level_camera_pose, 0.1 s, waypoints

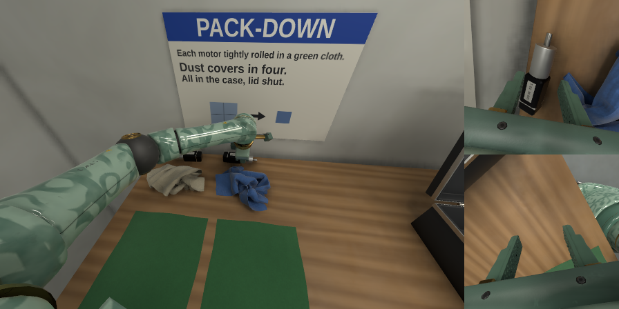R 391 340 26, 0 100 0, -48 0 -88, 58. L 47 463 548, 6 88 47, -12 47 -87, 47. Base. Head 23 40. Camera 533, 0 65 76, 100 0 0
R598585256500600500452500412058 L512616387506588547488547413047 B500500500 E500500

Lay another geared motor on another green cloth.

L512617388506588546488547413047 B500501500 E499500
